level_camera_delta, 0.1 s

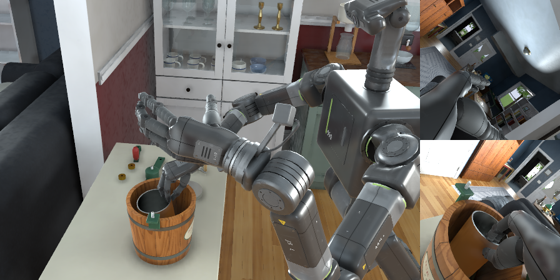R -93 776 989, -24 97 -9, -90 -26 -36, 0, tips 14 39 124, 23 51 125, 7 54 125, -10 43 56, -22 41 51. L -42 284 619, -33 -16 93, 93 11 35, 96, tips 15 12 123, 21 -106 124, 4 -106 125, -13 -107 122, -28 -104 102. Base. Camera 964, 2 50 87, 100 -4 0

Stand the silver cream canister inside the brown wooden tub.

R503509502503500492501t504520491i497490496m499489494r500500500l500500500 L500500500500500500500 B500500500
